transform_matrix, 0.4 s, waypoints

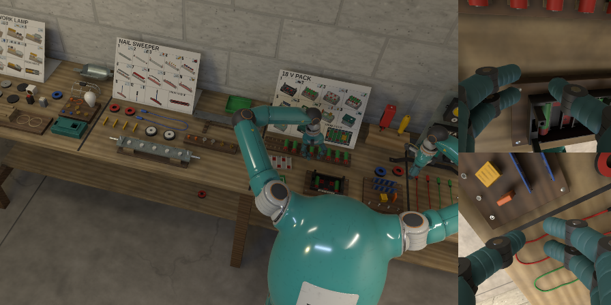R 424 -300 166, 0 0 -100, 91 -41 0, 15, tips 0 -17 145, 12 16 147, -12 16 147. L 479 94 85, -1 -23 -97, 0 -97 23, 24, tips 0 21 146, 12 -20 147, -12 -20 147. Base. Camera -785 262 1485, 64 11 -76, 23 -97 6
right matrix: 0.410 0.912 0.000 0.424 0.912 -0.410 -0.002 -0.300 -0.002 0.001 -1.000 0.166; gripper: 0.015; thumb: 0.000 -0.017 0.145; index: 0.012 0.016 0.147; middle: -0.012 0.016 0.147
left matrix: 1.000 0.004 -0.010 0.479 0.002 -0.974 -0.229 0.094 -0.011 0.229 -0.973 0.085; gripper: 0.024; thumb: 0.000 0.021 0.146; index: 0.012 -0.020 0.147; middle: -0.012 -0.020 0.147
base: 0.000 0.000 0.000

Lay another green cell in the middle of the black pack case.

right index: 0.012 0.015 0.147; middle: -0.012 0.015 0.147
left matrix: 1.000 -0.001 -0.011 0.573 -0.001 -1.000 -0.007 0.218 -0.011 0.007 -1.000 0.059; index: 0.012 -0.021 0.147; middle: -0.012 -0.021 0.147
